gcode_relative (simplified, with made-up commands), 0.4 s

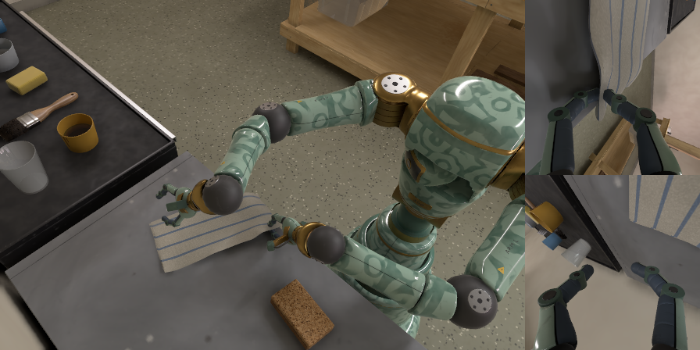R 551 -345 1018, 30 -70 -64, 37 71 -60, 33, tips 0 -22 97, 0 22 97. L 393 -199 944, -7 -80 -60, -25 -56 79, 0, tips 0 -4 95, 0 -14 96. Camera 738 66 1651, -47 -41 -78, -69 72 4

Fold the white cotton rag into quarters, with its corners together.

T1 G91 G1 X-104.5 Y-26.8 Z6.7 A31.6 B-11.6 C-10.1 S33.5
T2 G91 G1 X-0.1 Y-0.4 Z0.0
